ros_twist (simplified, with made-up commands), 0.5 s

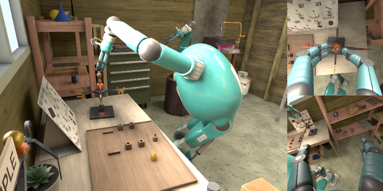R 286 -295 361, 70 51 -50, 48 -85 -21, 126, tips 0 -75 146, 12 74 147, -12 74 147. L 527 373 276, 30 20 -93, 51 -86 -2, 33, tips 0 26 146, 12 -24 147, -12 -25 146. Base. Camera 20 1261 525, 26 -89 -37, -96 -29 2

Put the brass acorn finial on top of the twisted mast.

right_twist: {linear: {x: 0.000, y: 0.000, z: 0.000}, angular: {x: 0.00, y: 0.00, z: 0.00}}
right_gripper: {position: 0.126}
right_thumb: {thumb_x: 0.000, thumb_y: 0.000, thumb_z: 0.000}
right_index: {index_x: 0.000, index_y: 0.000, index_z: 0.000}
right_middle: {middle_x: 0.000, middle_y: 0.000, middle_z: 0.000}
left_twist: {linear: {x: -0.181, y: 0.140, z: -0.042}, angular: {x: 0.18, y: -0.41, z: 0.46}}
left_gripper: {position: 0.033}
left_thumb: {thumb_x: 0.000, thumb_y: 0.000, thumb_z: 0.000}
left_index: {index_x: 0.000, index_y: 0.000, index_z: 0.000}
left_middle: {middle_x: 0.000, middle_y: 0.000, middle_z: 0.000}
cmd_vel: {linear: {x: 0.000, y: 0.000}, angular: {z: 0.000}}
